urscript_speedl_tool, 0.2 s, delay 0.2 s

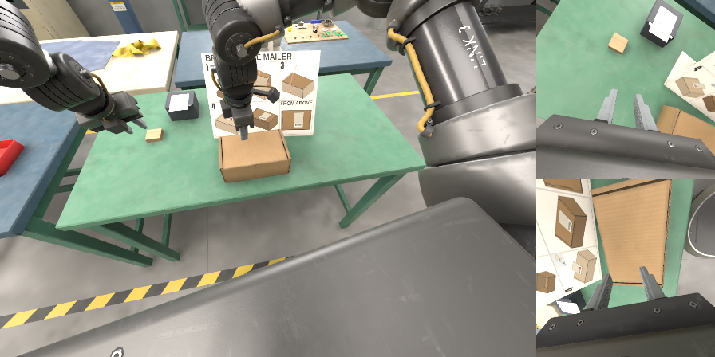R -80 379 431, -7 97 23, 29 24 -93, 48. L -372 348 404, -12 87 48, 91 -10 40, 30. Base. Camera 556, 0 83 55, 100 0 0

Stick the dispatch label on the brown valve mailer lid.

speedl(in_tool([0.000, 0.000, 0.000, 0.00, 0.00, 0.00]), a=5) # right
rq_move(144) # right
speedl(in_tool([0.117, 0.087, 0.158, -0.72, 0.60, -1.07]), a=5) # left
rq_move(186) # left
set_base([0.000, 0.000, 0.00])
